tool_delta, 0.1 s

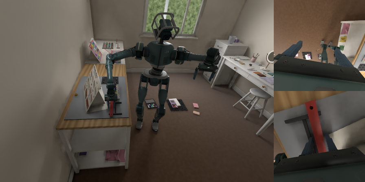R -173 871 935, 2 99 -17, -99 1 -11, 40. L 542 506 912, 0 100 0, -99 0 13, 110. Base. Camera 906, 4 59 81, 100 -7 0

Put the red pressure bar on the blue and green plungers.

R499500500499500500480 L500500500
